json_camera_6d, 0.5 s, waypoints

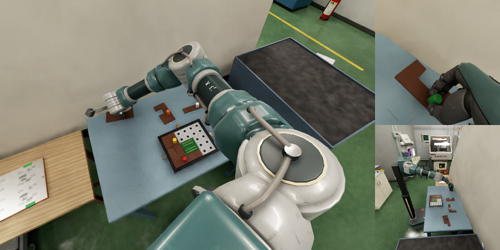R -323 -53 803, -1 53 85, -45 -76 47, 10, tips 15 33 124, 24 58 125, 6 58 125, -10 40 60, -21 39 54. Base. Head -44 58. Camera 725, 0 -53 -85
{"arm": {"position": [-0.323, -0.053, 0.803], "rotation": [-0.893, 0.377, -0.247, -0.450, -0.759, 0.470], "gripper": 0.010, "thumb": [0.015, 0.033, 0.124], "index": [0.024, 0.058, 0.125], "middle": [0.006, 0.058, 0.125], "ring": [-0.010, 0.040, 0.060], "little": [-0.021, 0.039, 0.054]}, "base": [0.000, 0.000, 0.000], "head": [-0.760, 1.012]}

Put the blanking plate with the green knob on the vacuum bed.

{"arm": {"position": [-0.262, -0.050, 0.781], "rotation": [-0.995, -0.085, 0.055, 0.101, -0.845, 0.524], "gripper": 0.000, "thumb": [0.016, 0.045, 0.121], "index": [0.022, 0.051, 0.123], "middle": [0.006, 0.053, 0.123], "ring": [-0.010, 0.042, 0.056], "little": [-0.021, 0.041, 0.051]}, "base": [0.000, 0.000, 0.000], "head": [-0.757, 1.011]}
